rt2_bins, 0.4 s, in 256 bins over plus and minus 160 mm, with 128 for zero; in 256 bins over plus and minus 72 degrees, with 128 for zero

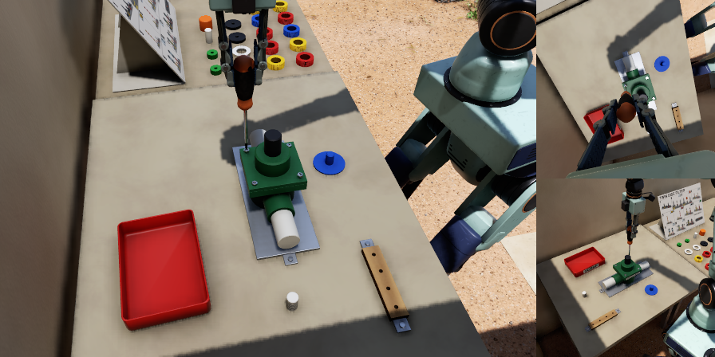R 503 -88 277, 1 0 -100, -96 29 -1, 32. Base. Camera 726 516 717, -27 -62 -74, -92 40 1

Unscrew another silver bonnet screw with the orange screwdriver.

0 128 128 128 128 128 64 210 128 128 128
